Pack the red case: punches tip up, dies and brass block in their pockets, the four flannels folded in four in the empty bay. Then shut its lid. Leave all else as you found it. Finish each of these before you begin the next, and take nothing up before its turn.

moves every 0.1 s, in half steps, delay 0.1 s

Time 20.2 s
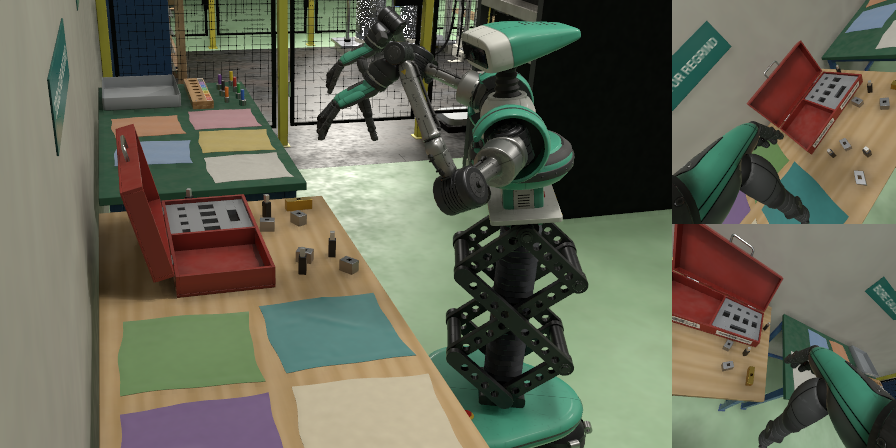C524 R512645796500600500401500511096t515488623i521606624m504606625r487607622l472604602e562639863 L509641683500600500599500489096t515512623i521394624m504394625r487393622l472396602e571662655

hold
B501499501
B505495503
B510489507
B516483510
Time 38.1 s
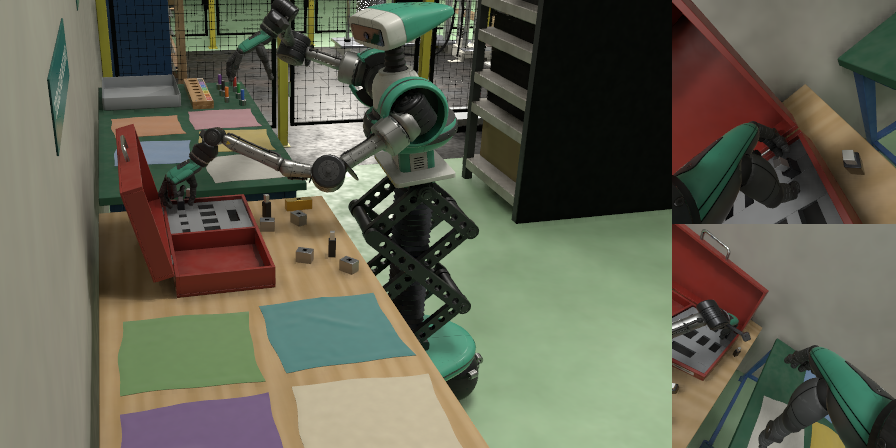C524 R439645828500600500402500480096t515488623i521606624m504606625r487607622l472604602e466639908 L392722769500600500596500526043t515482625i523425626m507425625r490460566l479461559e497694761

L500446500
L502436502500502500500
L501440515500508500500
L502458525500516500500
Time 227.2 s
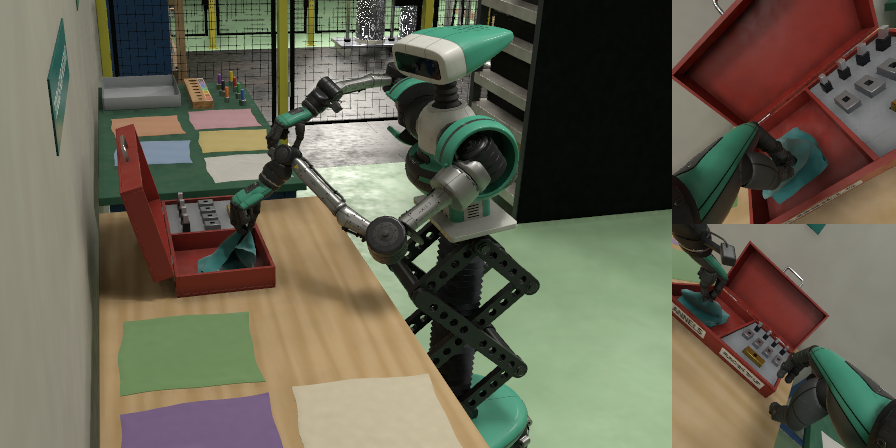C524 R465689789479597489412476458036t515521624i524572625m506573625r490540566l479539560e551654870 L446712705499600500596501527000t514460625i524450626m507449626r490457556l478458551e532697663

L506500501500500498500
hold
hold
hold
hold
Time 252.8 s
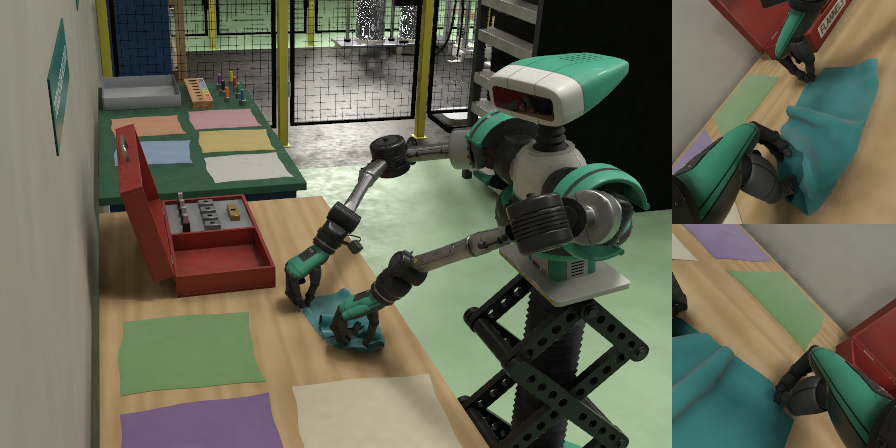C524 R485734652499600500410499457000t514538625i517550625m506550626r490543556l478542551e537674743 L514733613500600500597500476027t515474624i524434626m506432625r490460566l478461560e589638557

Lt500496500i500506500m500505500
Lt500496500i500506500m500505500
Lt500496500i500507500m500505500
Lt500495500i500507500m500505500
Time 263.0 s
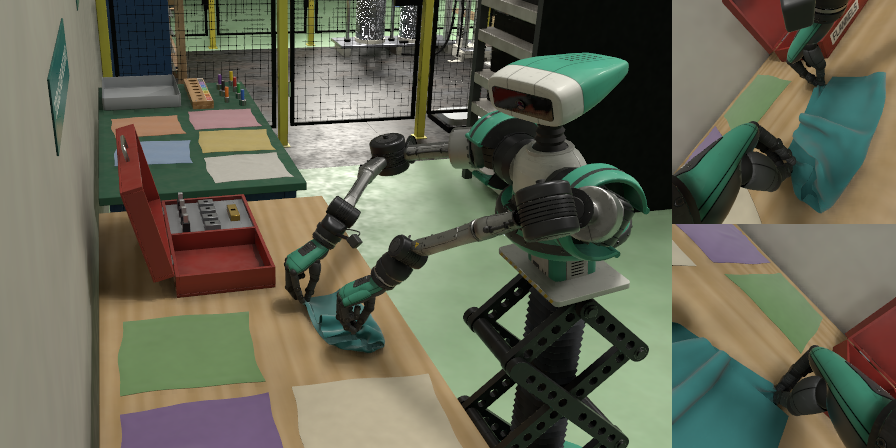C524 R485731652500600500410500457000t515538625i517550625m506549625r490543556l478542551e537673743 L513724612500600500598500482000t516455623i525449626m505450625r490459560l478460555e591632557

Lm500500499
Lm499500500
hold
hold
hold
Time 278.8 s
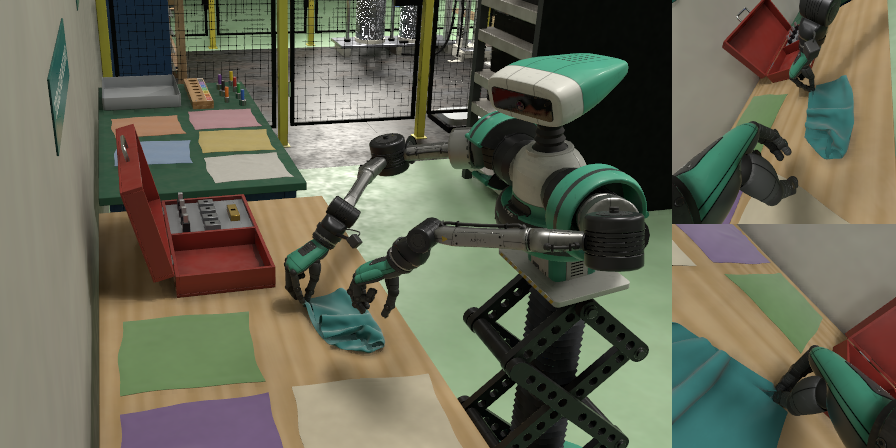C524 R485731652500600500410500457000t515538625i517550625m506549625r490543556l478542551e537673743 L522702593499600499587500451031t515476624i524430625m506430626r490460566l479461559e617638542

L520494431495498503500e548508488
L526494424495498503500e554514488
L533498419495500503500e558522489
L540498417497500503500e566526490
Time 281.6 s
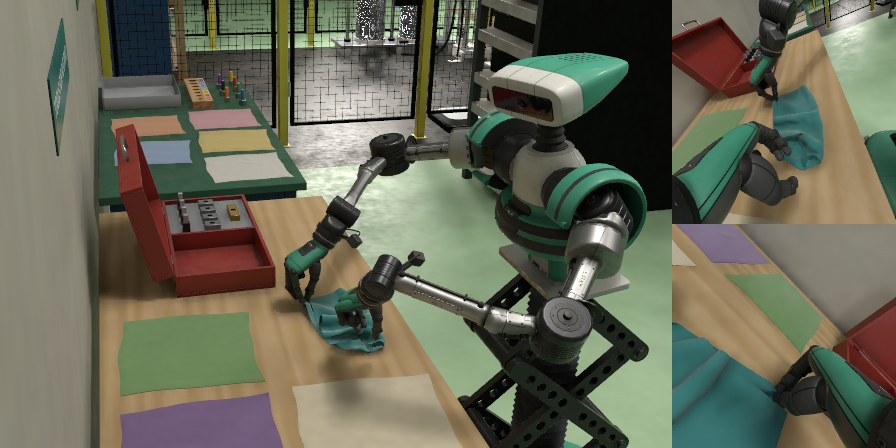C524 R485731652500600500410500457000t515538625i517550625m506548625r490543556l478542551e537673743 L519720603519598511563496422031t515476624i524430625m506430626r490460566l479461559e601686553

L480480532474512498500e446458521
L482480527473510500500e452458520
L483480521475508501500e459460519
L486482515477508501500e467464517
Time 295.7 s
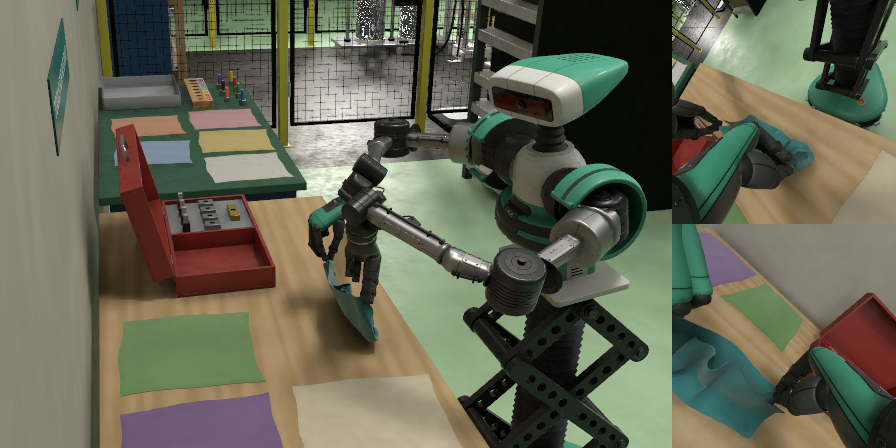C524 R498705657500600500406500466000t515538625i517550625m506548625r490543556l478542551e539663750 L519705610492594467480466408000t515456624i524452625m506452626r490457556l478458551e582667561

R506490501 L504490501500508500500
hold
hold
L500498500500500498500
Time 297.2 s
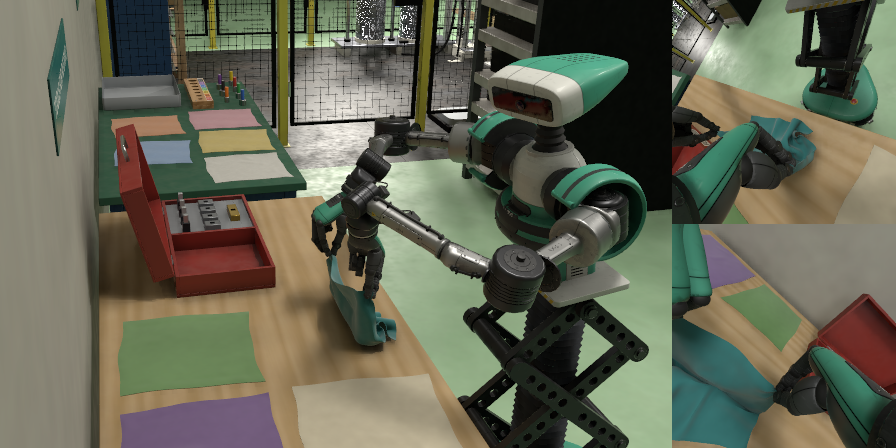C524 R500702657500600500406500467000t515538625i517550625m506548625r490543556l478542551e539663751 L520702610490594467472466410000t515456624i524452625m506453626r490457556l478458551e582666561

R523456509500502500500 L519456496498522500500
R526452510500504500500 L521452497498524502500
R526450510 L521450497498524502500
R527450508500502498500 L521452497498524500500e501466496
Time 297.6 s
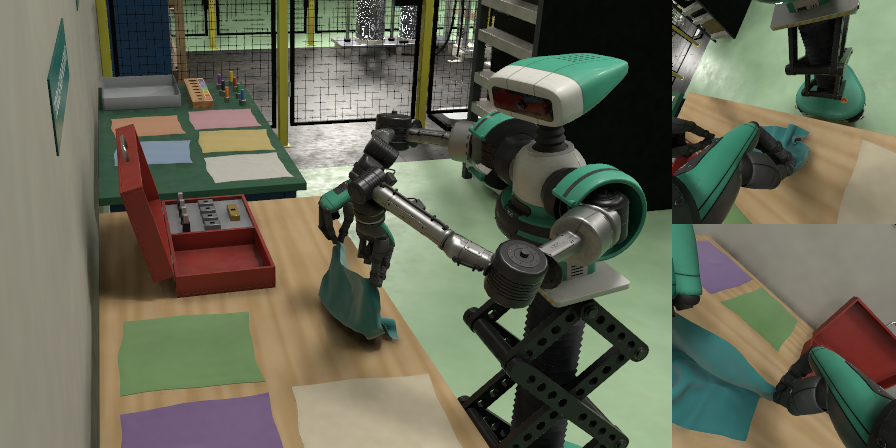C524 R504694659499600500405499469000t515538625i517550625m506548625r490543556l478542551e539659752 L523694610484593468460464416000t515456624i524452625m506453626r490457556l478458551e582663560

R525450508500502500500 L521450499498524500500e503454495
R525450508500504500500 L519450498496520501500e505448495
R523448507500504502500 L517450498496516501500e507450495
R523448505500502502500 L517450498498514502500e507450497
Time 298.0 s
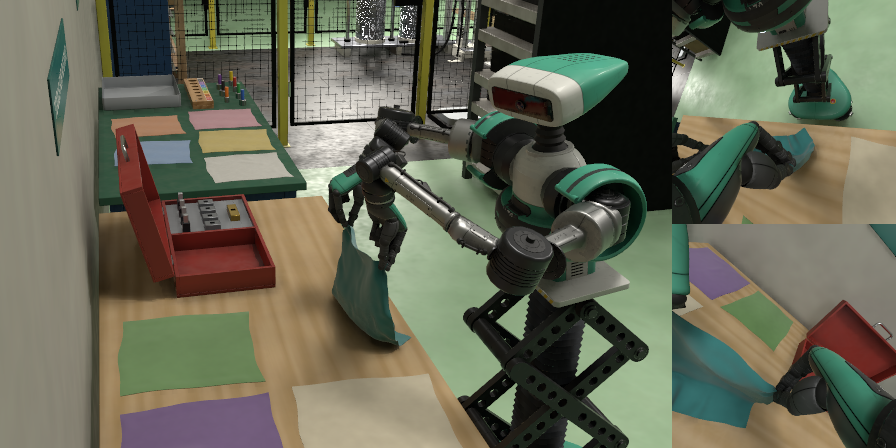C524 R509684661499600500404499471000t515538625i517550625m506548625r490543556l478542551e540655753 L527684609478593469447462424000t515456624i524452625m506453626r490457556l478458551e583655559

R523450505499502504500 L515450499498514502500e509454498
R523450505 L515448499498514502500e510448500
R521450507499502504500 L515450499498512502500e510450502
R519454506 L513456499498510502500e512456501
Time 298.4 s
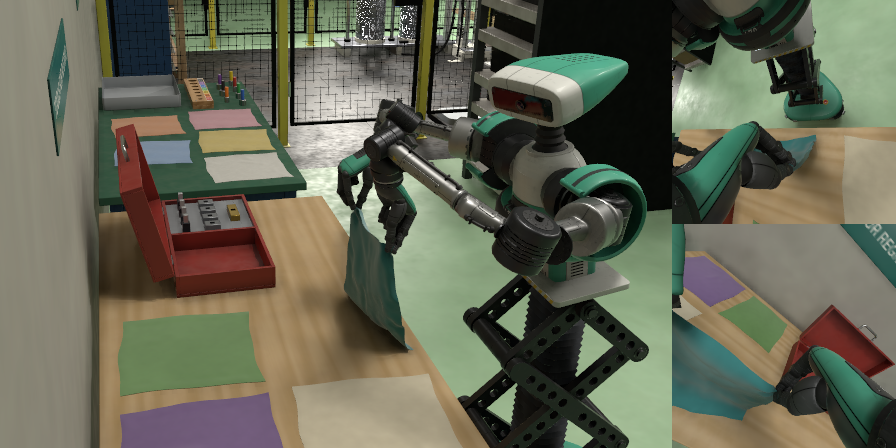C524 R514674662497600499404497472000t515538625i517550625m506548625r490543556l478542551e540651752 L530674609474592470440460430000t515456624i524451625m506453626r490457556l478458551e585645559

R515462506500502502500 L511464498498508502500e510462500
R512470503 L506472499498506502500e509470504
R508480502 L506480499
R504492501 L504490501500504500500
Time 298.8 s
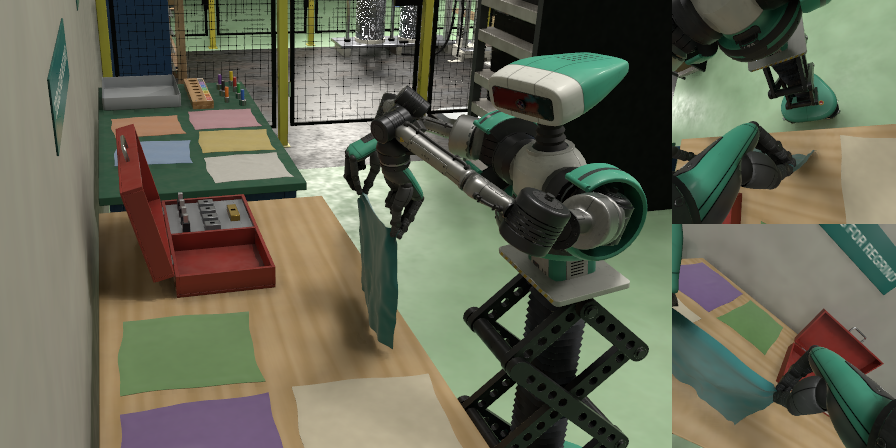C524 R517666663495600499404495473000t515538625i517550625m506548625r490543556l478542551e540648752 L532666609471591470437458435000t515456624i524451625m506453626r490457556l478458551e587637559

L500492500500502500500
hold
R502500500
hold
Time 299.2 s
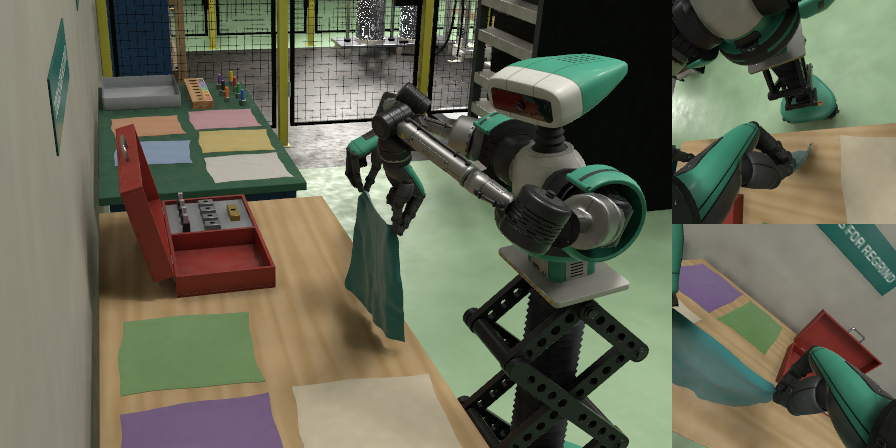C524 R517665663495600499404495473000t515538625i517550625m506548625r490543556l478542551e540648752 L532665609471591470436458435000t515456624i524451625m506453626r490457556l478458551e587637559

hold
hold
hold
hold
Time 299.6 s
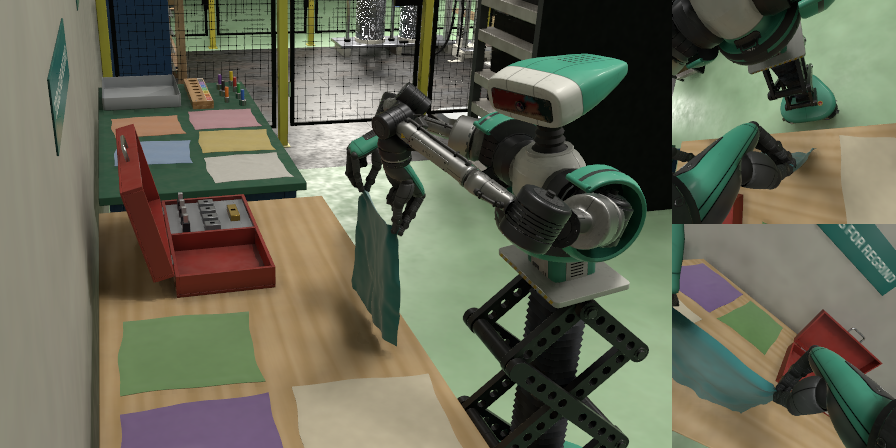C524 R517665663496600499404495473000t515538625i517550625m506548625r490543556l478542551e540648752 L532665609471591470436458435000t515456624i524451625m506453626r490457556l478458551e587637559

hold
R500498500500502502500
hold
R500500500500500500500
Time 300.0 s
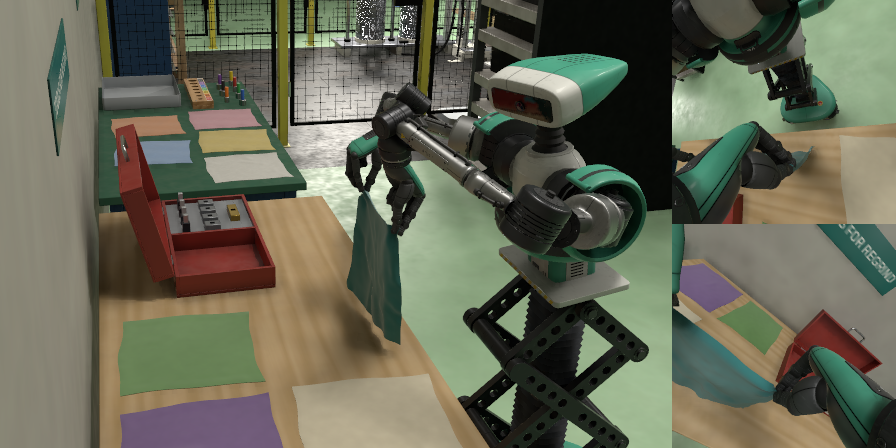C524 R517665663496600499404495473000t515538625i517550625m506548625r490543556l478542551e540648751 L532665609471591470436458435000t515456624i524451625m506453626r490457556l478458551e587637559

hold
hold
hold
hold
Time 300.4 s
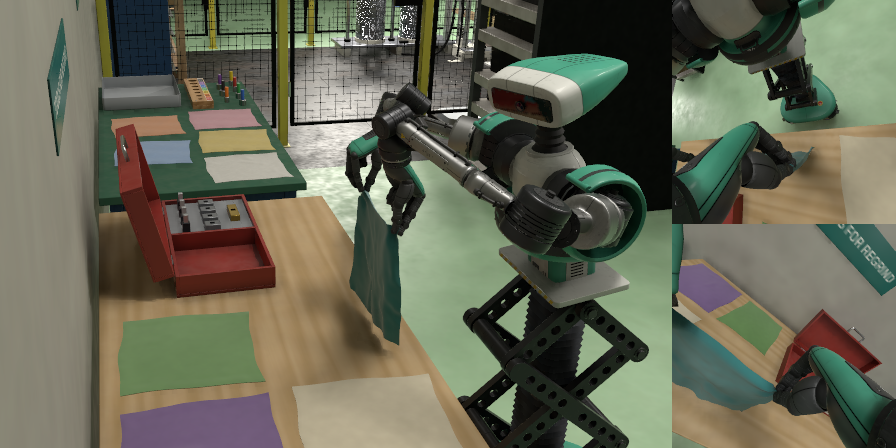C524 R517665663495600499404495474000t515538625i517550625m506548625r490543556l478542551e540648751 L532665609471591470436458435000t515456624i524451625m506453626r490457556l478458551e587637559

hold
hold
hold
hold
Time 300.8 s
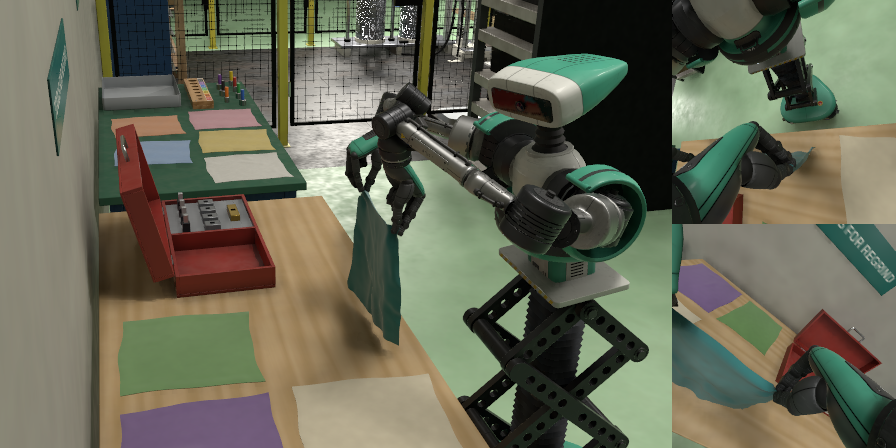C524 R517665663495600499404495474000t515538625i517550625m506548625r490543556l478542551e540648751 L532665609471591470436458435000t515456624i524451625m506453626r490457556l478458551e587637559

R496508501 L497508497500500502500
R490518500 L491520496497500503500
R482530498500500502500 L485532493495500503500
R476538497 L479540491495502503500
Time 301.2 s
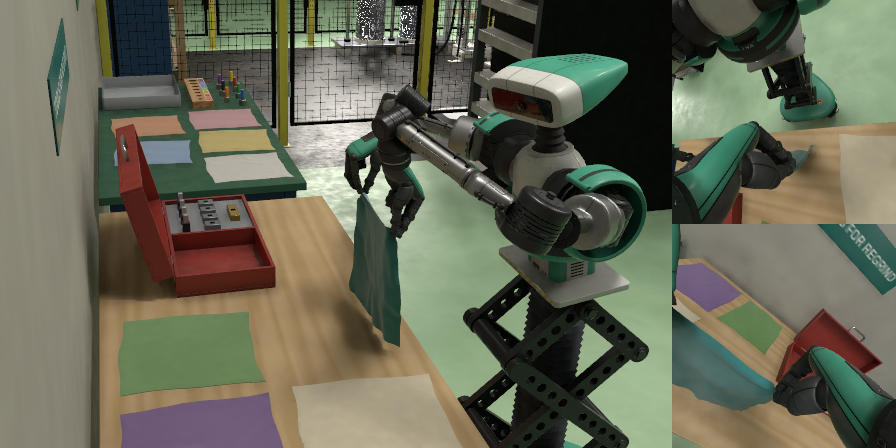C524 R516667663495600499404495474000t515538625i517550625m506548625r490543556l478542551e540649752 L532666608470590469437457435000t515456624i524451625m506453626r490457556l478458551e587637559

R472542496 L474542490
R468542495 L469542491500500502500
R467540492 L467540490
R467538492 L467538490
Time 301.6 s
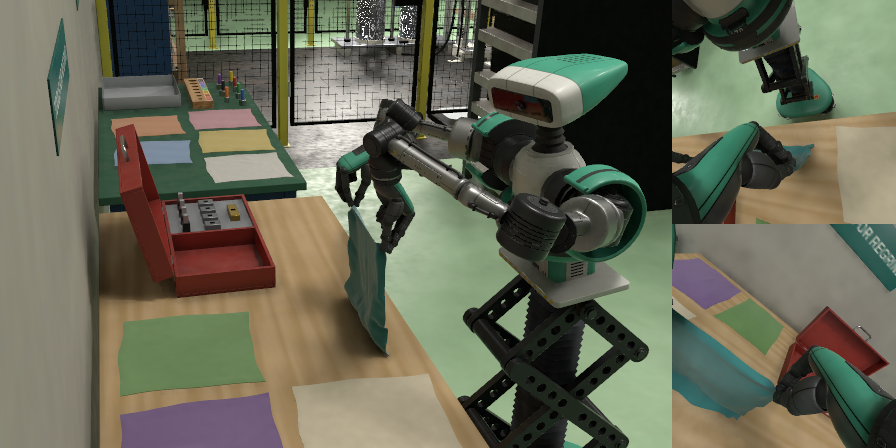C524 R511675662495600498404494474000t515538625i517550625m506548625r490543556l478542551e540652753 L526675607468589468437455437000t515456624i524451625m506453626r490457556l478458551e585641559

R465536490 L465536490
R465536492 L465536490e487506511
R463536492 L463536490
R463532492 L463532490
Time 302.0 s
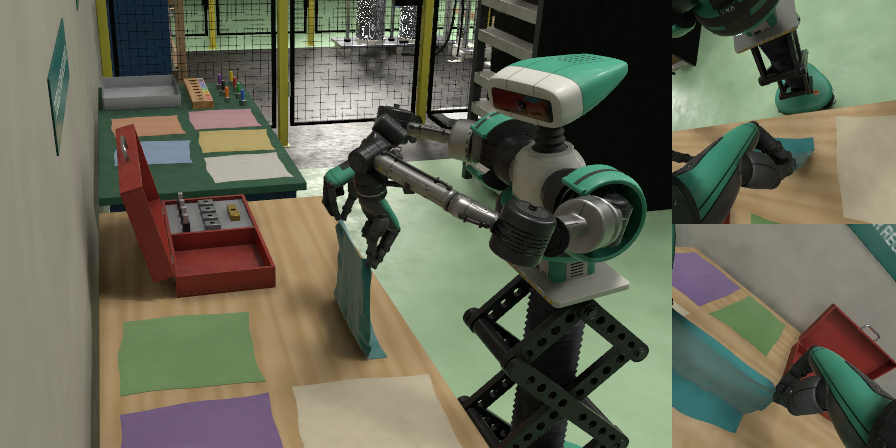C524 R504683660495600499404495474000t515538625i517550625m506548625r490543556l478542551e539656752 L519683604468589468437455436000t515456624i524451625m506453626r490457556l478458551e582644561

R463534492 L463534490
R461532489 L461532489
R459532489 L461532489
R459532491 L459530489
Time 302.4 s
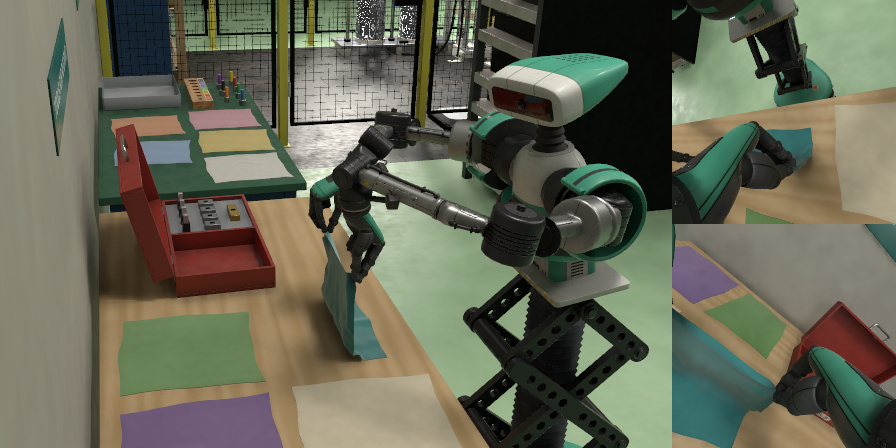C524 R496689658495600498404494474000t515538625i517550625m506548625r490543556l478542551e538658749 L512690602469589468437455436000t515456624i524451625m506453626r490457556l478458551e579646564

R459530491 L461530489
R459530491 L459530489
R459528491 L459530489
R457528490 L459530489
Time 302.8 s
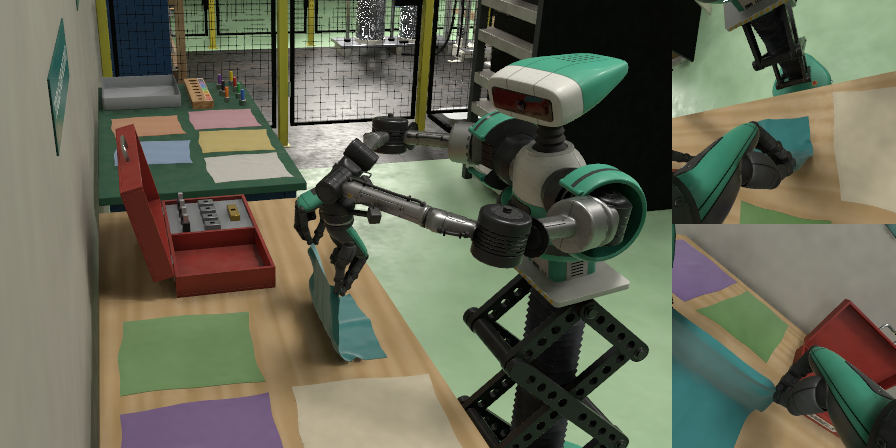C524 R488696656495600498404495474000t515538625i517550625m506548625r490543556l478542551e537661746 L503696600468589468437455436000t515456624i524451625m506453626r490457556l478458551e575649569

R458526488 L458528488
R459526489 L459526489
R463524492 L463522490
R469520493 L469518491
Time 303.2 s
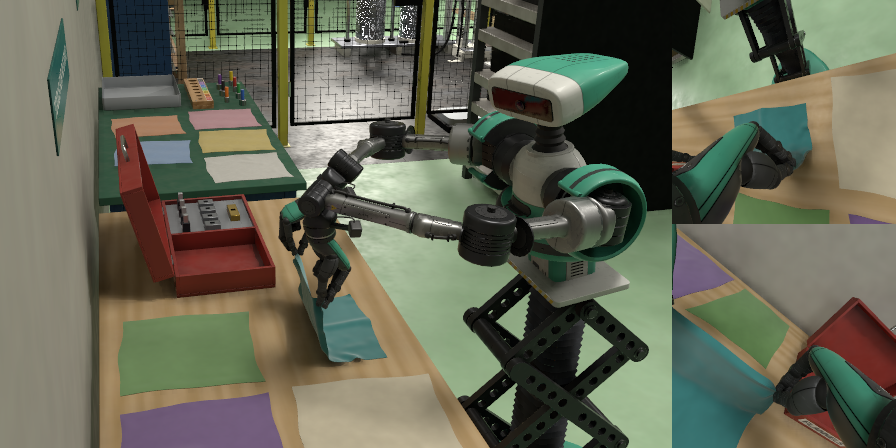C524 R480702653495600498404495474000t515538625i517550625m506548625r490543556l478542551e535663742 L495702598469589468437455436000t515456624i524451625m506453626r490457556l478458551e570652577

R477514495 L477514495
R482508496 L484510496
L492504498
R498500500
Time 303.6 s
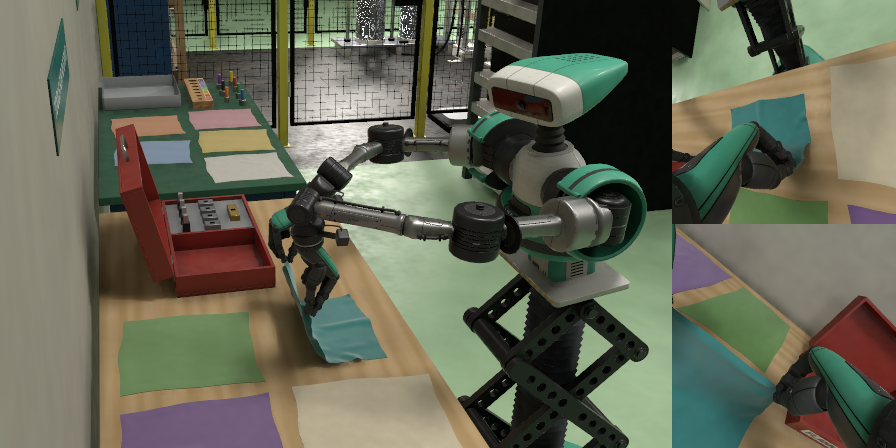C524 R474705652495600498404494474000t515538625i517550625m506548625r490543556l478542551e534664739 L490705596469589468437455436000t515456624i524451625m506453626r490457556l478458551e567654583

hold
L500500498500500502500
hold
hold
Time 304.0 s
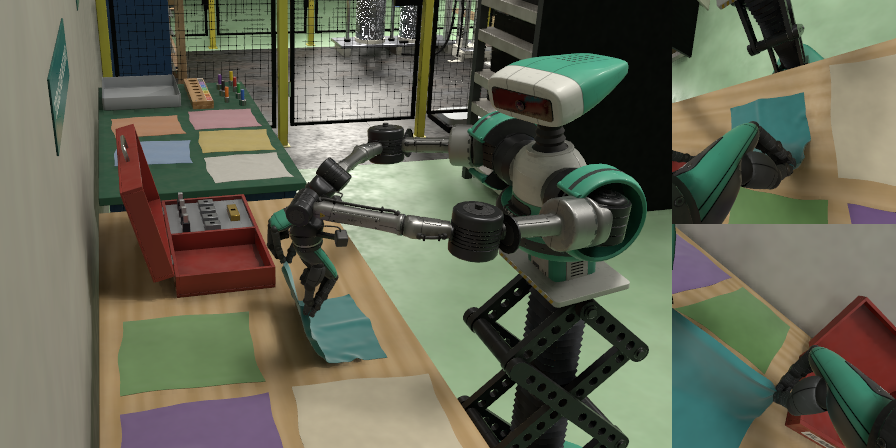C524 R474705652494600498404494474000t515538625i517550625m506548625r490543556l478542551e534664739 L489705596468589468437455437000t515456624i524451625m506453626r490457556l478458551e567654583

hold
R510498502 L510498502
R519500504500500498500 L521500507e510492474
R533502508 L534502512
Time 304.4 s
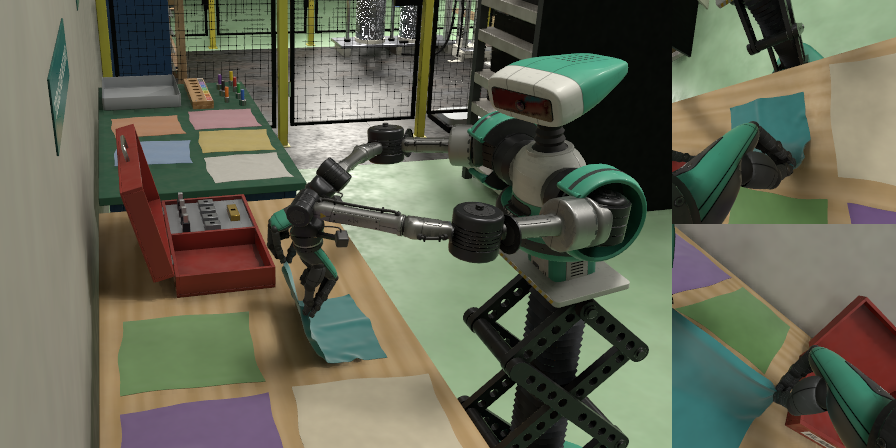C524 R474705652494600498404494474000t515538625i517550625m506548625r490543556l478542551e534664740 L490705596468589468438454437000t515456624i524451625m506453626r490457556l478458551e567654582

R541506509503500497500 L544504514500500498500
R544512512503500497500 L548510513
R543518510501500496500 L546516513503502497500
R541524511501500496500 L542522512503504497500
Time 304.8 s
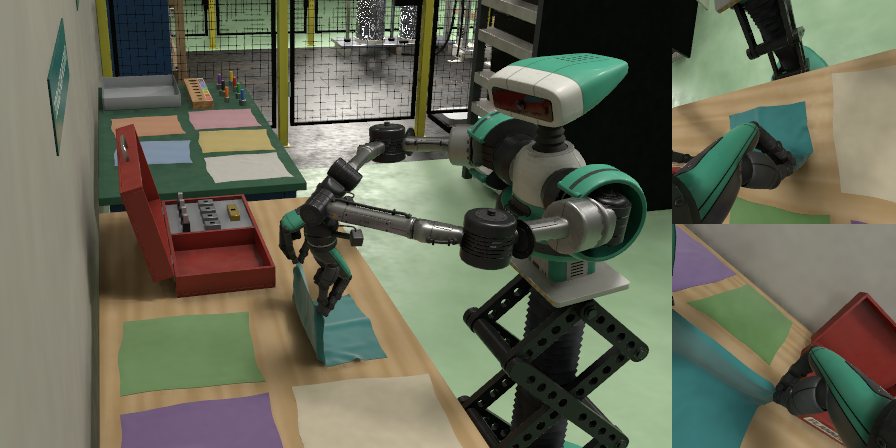C524 R482707654496600499404496474000t515538625i517550625m506548625r490543556l478542551e536665743 L498707599468589467437454437000t515456624i524451625m506453626r490457556l478458551e572654573

R541524509501500496500 L541524511503504495500
R539526511501500496500 L541526511
R539528511501500496500 L541526511503502497500
R537530510 L541528511505504495500
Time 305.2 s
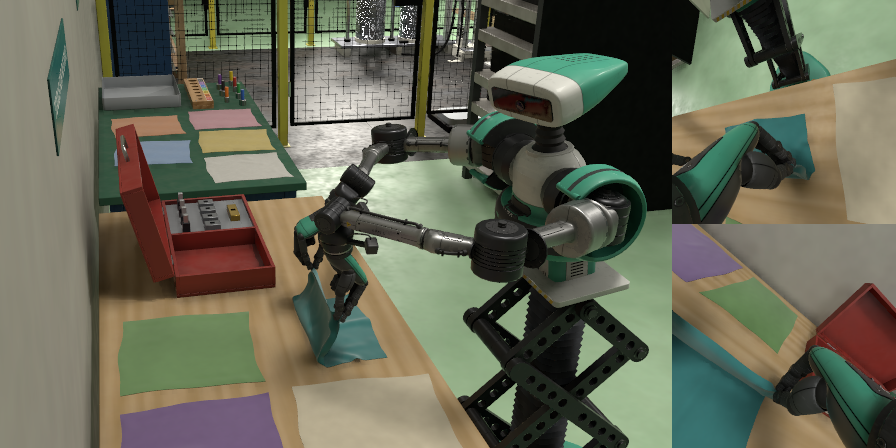C524 R490712656498600499404498474000t515538625i517550625m506548625r490543556l478542551e537667747 L506711601469590470435457437000t515456624i524451625m506453626r490457556l478458551e576656567

R537530510500500498500 L539530509505504495500e517510479
R535532508 L537530508505504495500e514508483
R535532508 L535530508506504493500
R533534508 L535532508508504492500
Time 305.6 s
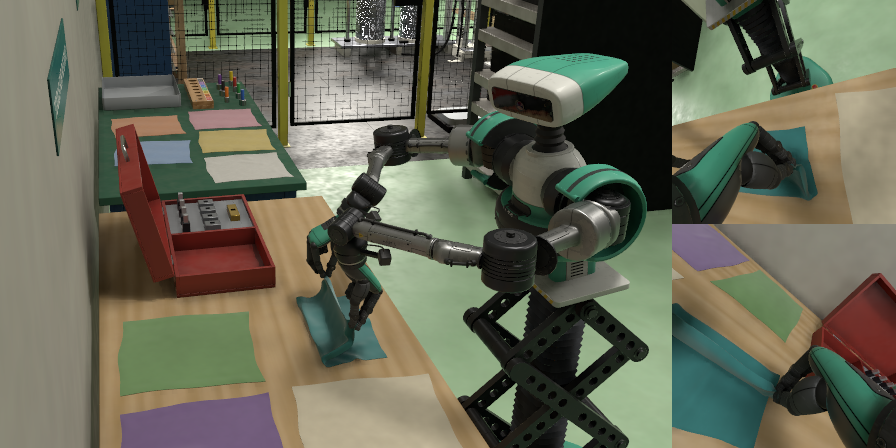C524 R498718658500600500403500474000t515538625i517550625m506548625r490543556l478542551e539669750 L514718603471592473433460438000t515456624i524451625m506453626r490457556l478458551e579659563

R531536509 L533534508508506492500
R529538509 L531536507508506492500
R527538508 L529536507506504491500
R521534505 L525534506506502491500
